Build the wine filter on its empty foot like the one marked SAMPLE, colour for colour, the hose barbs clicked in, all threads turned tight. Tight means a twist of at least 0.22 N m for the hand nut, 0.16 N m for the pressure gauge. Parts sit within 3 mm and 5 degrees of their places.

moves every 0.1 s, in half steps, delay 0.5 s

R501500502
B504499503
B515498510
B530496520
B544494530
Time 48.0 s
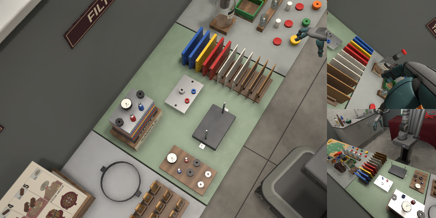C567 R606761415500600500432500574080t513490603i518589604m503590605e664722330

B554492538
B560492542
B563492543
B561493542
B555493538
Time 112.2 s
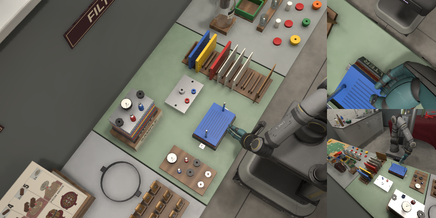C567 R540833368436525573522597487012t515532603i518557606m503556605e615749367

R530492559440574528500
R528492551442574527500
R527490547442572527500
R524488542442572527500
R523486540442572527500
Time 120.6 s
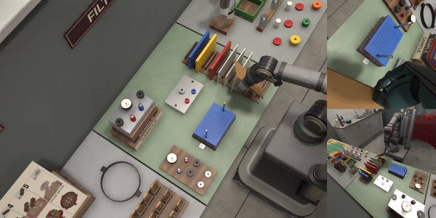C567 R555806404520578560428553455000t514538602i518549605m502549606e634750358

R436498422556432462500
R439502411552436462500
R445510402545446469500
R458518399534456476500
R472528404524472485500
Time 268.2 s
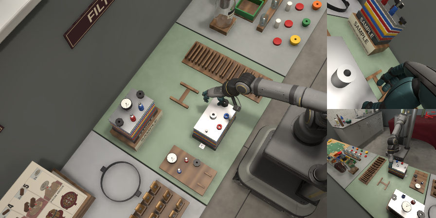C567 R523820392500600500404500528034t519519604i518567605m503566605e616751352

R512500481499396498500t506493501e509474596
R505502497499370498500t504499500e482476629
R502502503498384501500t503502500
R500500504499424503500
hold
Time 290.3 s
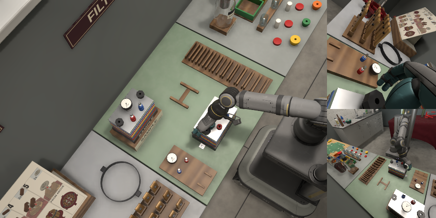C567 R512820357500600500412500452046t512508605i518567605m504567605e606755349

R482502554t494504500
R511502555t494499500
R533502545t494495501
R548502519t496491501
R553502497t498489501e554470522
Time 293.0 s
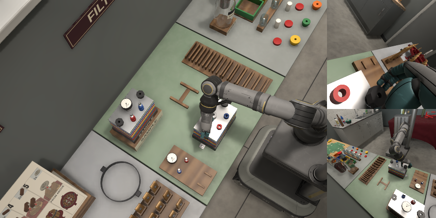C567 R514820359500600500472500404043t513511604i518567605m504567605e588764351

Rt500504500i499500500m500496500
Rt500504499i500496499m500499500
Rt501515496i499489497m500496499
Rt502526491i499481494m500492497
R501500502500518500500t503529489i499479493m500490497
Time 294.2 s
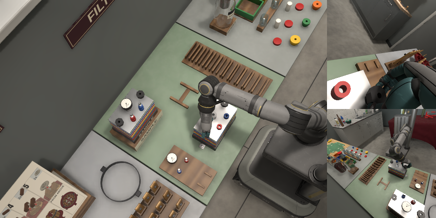C567 R514820359500600501477501403025t512521604i518558605m503558605e586767348

R499500503501630502500e540586376
R499500503501628502500e517626373
R499500503501628502500t510529488i496480492
R499500503501630502500e491620423
R498500504501630502500e482586457
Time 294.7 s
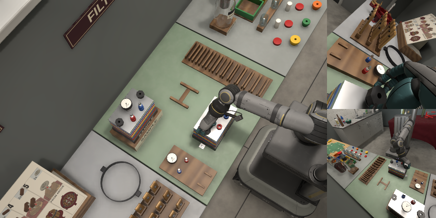C567 R514820359501600500412501452023t509521604i520557605m503557605e602762336

R498500504503630501500t511529489e473548487
R499500506503630501500e457526506
R499500506503632501500e440514521
R500500504501614502500t513529488
R500500504501578502500
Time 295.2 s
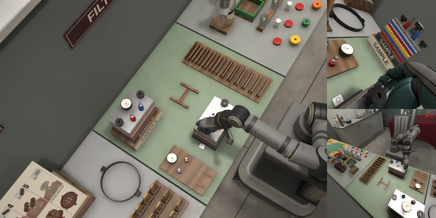C567 R514820359501600499407501537023t509521604i519557605m503557605e607783314

Rt517530488
hold
hold
Rt519530488
Rt516525492i498484495m500493498
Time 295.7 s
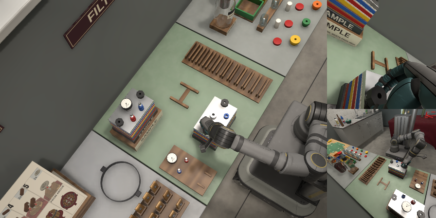C567 R514821359501600500468501595023t506521603i518557605m503557605e598789314

R500496504t507510498i499494498m500497499
Rt500499500i500501500m500501500
R499494503t500499500i500501500
Rt501499500i500502500m500502500
R497484502500500500500t501499500i500502500m500503500
R492474503500494500500t502495500i500505500m500505500
R468472501500472500500t505489500i500510500m500511500
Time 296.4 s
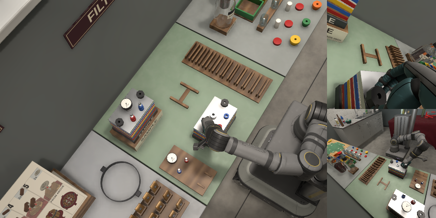C567 R514820359500600500484500599024t505520604i519557605m503557605e595791315

R437482497500446500500t508483500i499515500m500515500
R401504489500412500500t506488500i499511500m500511500
R377524478500386500500t503495500
R372538462498368501500
R379544446498360501500
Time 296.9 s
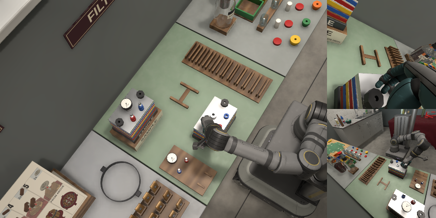C567 R513818359500600500484500599034t505516604i519562605m503562605e595790316

R397544435498358504500t501501500
R418544426498358504500
R443544425498358504500
R464542428498362504500
R477540446496382505500e452510563
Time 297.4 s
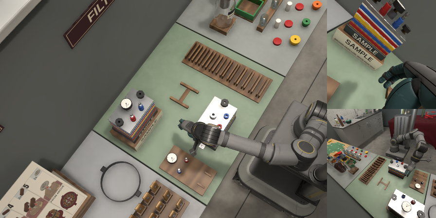C567 R493821355502600500426502567058t512503604i518574605m503575605e590784323

R485538465496406505500e453532542
R489536483498440504500e461538520
R492530495498466501500e473532510
R496520500
hold
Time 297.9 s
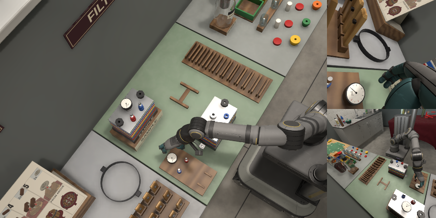C567 R480830341502600501402502478058t513504604i518574605m503575605e582776338

hold
hold
hold
R501512502
R501526502498500501500
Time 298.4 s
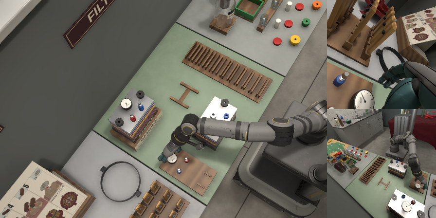C567 R478836338500600501416501446058t513504604i518574605m503575605e575782343

R501540502
R501544502
R501542502e495520489
R499534503e497520488
R501522502e497518488
R501510502
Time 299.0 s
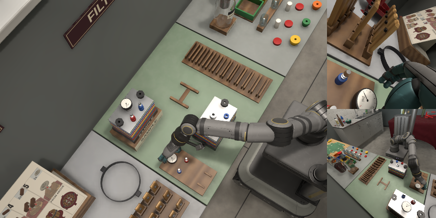C567 R477839338500600500416500446058t513504604i518574605m503575605e575783343

hold
hold
hold
R501500502t500507500i500494500m500495500
R501502502
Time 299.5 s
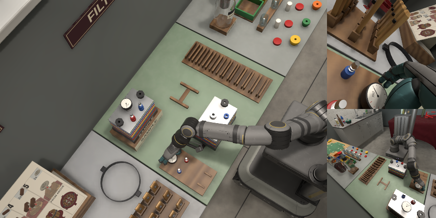C567 R477846338500600500416500446058t513504604i518574605m503575605e574786341

Rt500507500m500495500
Rt500506500i500495500m500495500
Ri500495500m500495500
Rt500504500i500495500m500495500
Rt500499500i500501500m500495500
Rt500504500i500497500m500499500
Rt501515498i500491499m500497499
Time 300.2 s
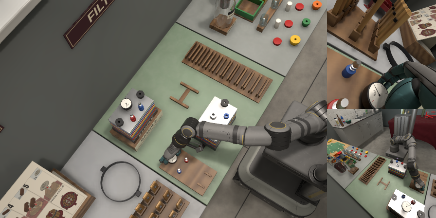C567 R478847338500600500416500446047t513510604i518569605m503570605e574786341

Rt502526495i499484497m500494498
R501490502t502527493i499483496m501492498
R503476505t502527493i499481496m501490498
R517450515
R533426529500502500500
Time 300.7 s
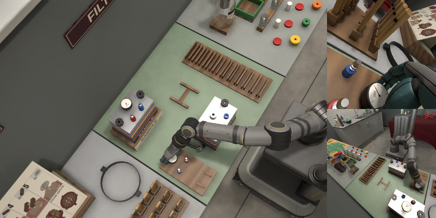C567 R478847338500600500416500446041t513512604i518566605m503565605e574786341

R556400547
R576384563
R594378578
R605382587500502500500
R614394594
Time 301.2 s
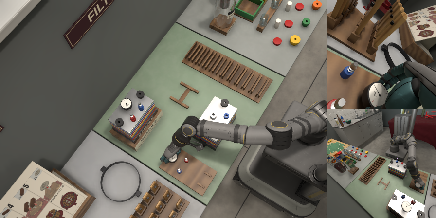C567 R479843339500600500416500446038t513514604i518565605m503565605e574785341

R620408600499502498500
R622426600
R620444600
R604468586
R584488570
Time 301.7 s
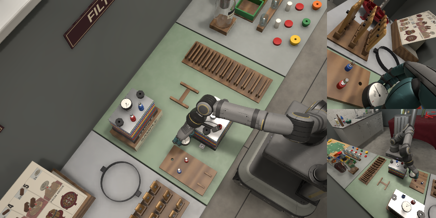C567 R494820352499600500415499447038t513514604i518565605m503565605e587769342

R555504546
R532510527
hold
hold
R502500503500502500500
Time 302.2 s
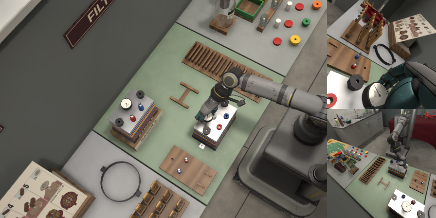C567 R517808371499600499415499447038t513514604i518565605m503565605e606754351

R501500502
hold
hold
Rt503528492
R499502503500498500500
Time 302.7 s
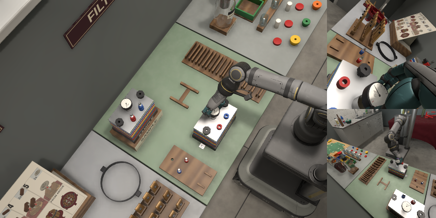C567 R522809376500600499415500447038t513514604i518565605m503565605e611752355

R498510501500496500500
R497516502
R498516501500496500500
R499512503
hold
hold
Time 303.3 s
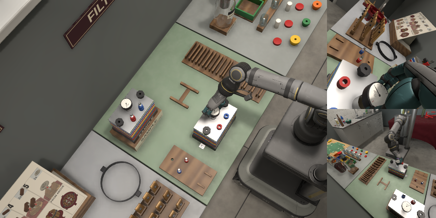C567 R522809376500600500415499448038t513514604i518565605m503565605e611752355

hold
hold
R498502501
R498504501500506500500
R498506501501536497500
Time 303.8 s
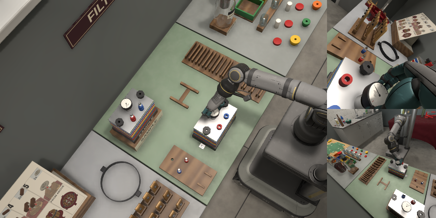C567 R522812376500600500416500446038t513514604i518565605m503565605e610752355

R498504501501572497500e521518421
R499502503502606499500
R499502503501626502500
R499500503502610503500e501578360
R499500503499572503500
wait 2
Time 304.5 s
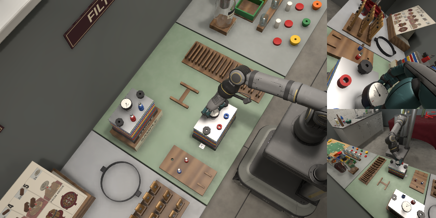C567 R522813376501600500409501459038t513514604i518565605m504565605e611752352

hold
hold
R484500508t501520496i499487498m500493499
R469500508t500506500i500496500m500498500
R455500496t500500499i500501500m500501500
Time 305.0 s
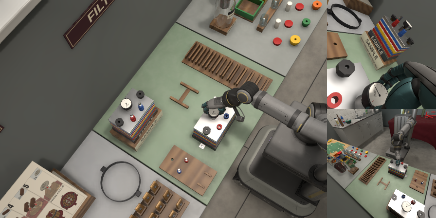C567 R522812376500600500402500520038t513514604i518565605m504565605e612763329

R446500482t500503500i500505500m500504500
R437500483t501507500i500506500m500505500e460516500
R435500498501500502500t500511500i500505500m500504500
R444500528t496508500i500507500m500507500
R464500551t493503500i500510500m500510500
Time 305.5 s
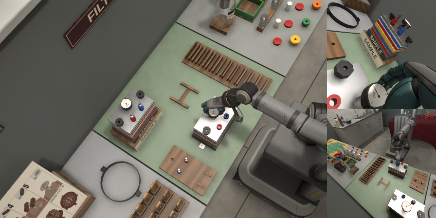C567 R521812376500600499402501521040t513510605i518562605m503562605e611764329

R493500561t490499500i500507500m500507500
R521502560t488497500
R548502538t487493500
R561502514t490489499
R555502479t496487499
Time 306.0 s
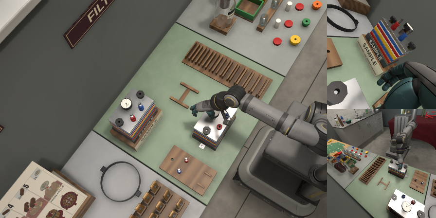C567 R510813373501600500402501522051t520505604i518569605m503569605e603766331

R536502456t501488499
R508500445t505491499e521516466
R480500446t509495500
R455500467t511500501
R440500488t513505502
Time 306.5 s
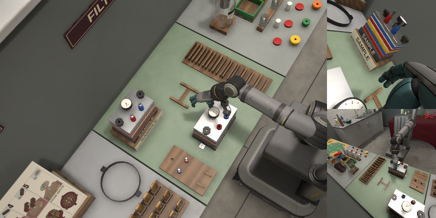C567 R513812383500600500402500522053t506510604i518576605m503576605e603763335

R443500522t508510502
R460500549t500512501
R493500561t495511501
R521502560t493509501
R546504542t489503501
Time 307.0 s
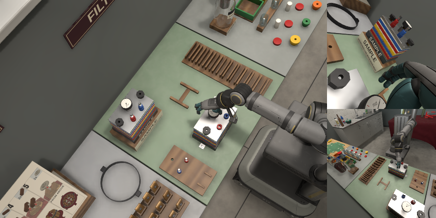C567 R515813374500600500402500521072t509491602i518576605m503576605e607765330

R559504515t488494500e541488490
R555506482t485486500e547498473
R544506458t490480500
R524504456t498478500
R511502469t506483500
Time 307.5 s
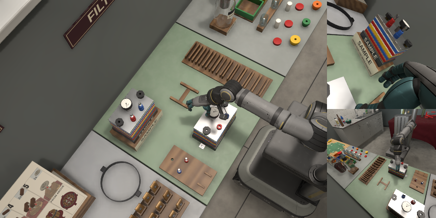C567 R508812380500600499403500522051t526512604i518576605m503576605e600764334

Rt510491500
Rt510497500
Rt508501500
Rt504507501
Rt501508502
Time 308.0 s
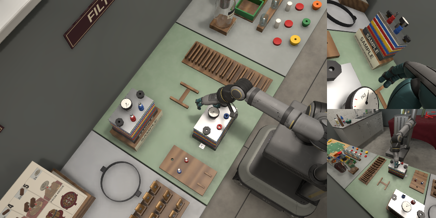C567 R518813379500600500402500521060t500503603i518576605m503576605e608763331

Rt501509502
Rt501509501
R498502504t501510501
Rt501511501
Rt501511501
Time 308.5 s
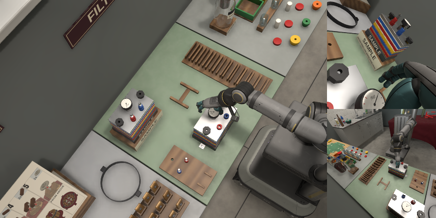C567 R518813377500600500402500521066t513496603i518576605m503576605e609764330

Rt501512501
Rt501513501
Rt501514500
Rt501515500
Rt501516500
R487502494
R473502479t501516500
R456502476t501517500
R439502486
R439502515t498519500
R453500542t494517500
R478500563t492508500
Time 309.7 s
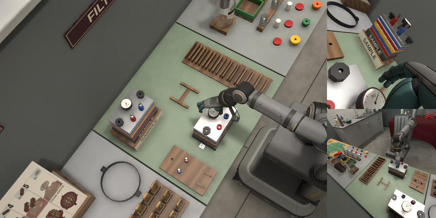C567 R518813376501600500402501521064t512499604i518576605m503576605e609764330

R503500576t492501500e477488536
R531500563t496492500
R562498534t500488500
R576498490t502488500
R573498447t502492500e574506449
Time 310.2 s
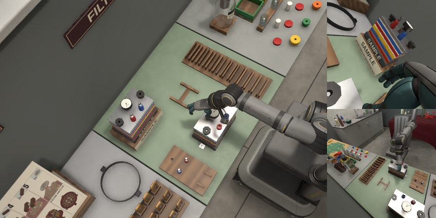C567 R508813376501600500402501522046t516517604i518576605m503576605e602765332

R551500435500476500500t501495500
R529500449501434497500t502497500
R513502475501400497500e521432612
R505502497499384498500e500432649
R501500502498388501500
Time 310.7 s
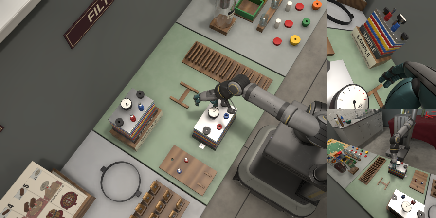C567 R517813383500600500402500522056t511507604i518576605m503576605e604762335

R499494503499420503500
R501492502499454503500
R500494500
hold
hold
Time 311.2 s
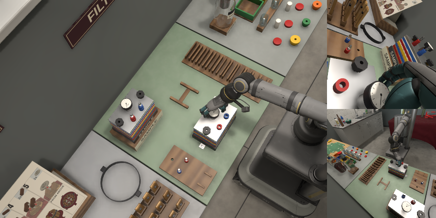C567 R522814376502600500404502471060t513503604i518576605m503576605e612755344

hold
hold
Re496502490
Re487508472
Re478516455
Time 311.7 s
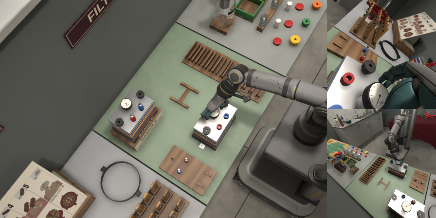C567 R522814376500600500416501446060t513503604i518576605m503576605e610752357

R501500502e470524445
Rt500505500i500496500m500496500e471526447
R499496503m500495500
Rt500505500i500496500m500495500
R499498503t500505500i500495500m500495500
Rt500505500i500495500m500495500
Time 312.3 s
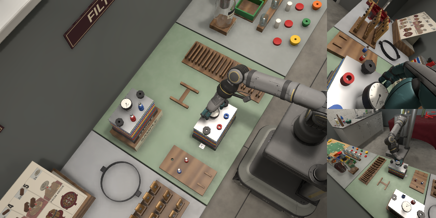C567 R522814376500600500416501446060t513503604i518576605m503576605e609753354

R501502502t500505500i500495500m500495500
Rt500504500i500495500m500495500
Rt500504500i500495500m500495500
Rt500503500i500498500m500499500
Rt501514498i499491499m500496499
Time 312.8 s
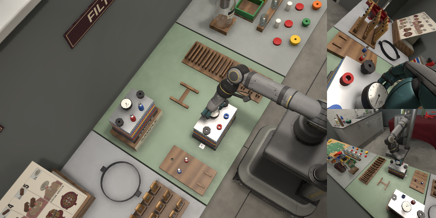C567 R522813376500600500416500446048t513509604i518570605m503569605e605756347

R501500502500514500500t502526494i499484497m500492498
R499502503500550500500t502530492i499481496m500490497e514518447
R499502503500586500500t503530491i499479495m500488497
R499500503500612500500e518566375
R499500503501622502500m501488497
R499500503501626502500e489620367
R498500504501626502500
